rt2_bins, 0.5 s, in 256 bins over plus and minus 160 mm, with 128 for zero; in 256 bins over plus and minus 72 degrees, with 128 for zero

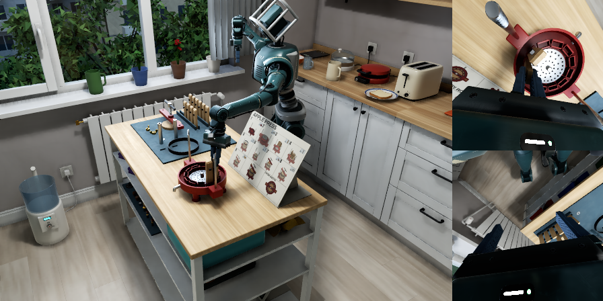R 249 -151 360, -1 0 -100, -1 100 0, 110. L 367 762 168, 9 16 -98, 86 -50 -1, 11. Base. Camera 315 2151 1000, 0 -87 -49, -100 0 -1

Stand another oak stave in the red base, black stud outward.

0 128 128 128 128 128 128 0 128 128 128 128 128 128 197 128 128 128
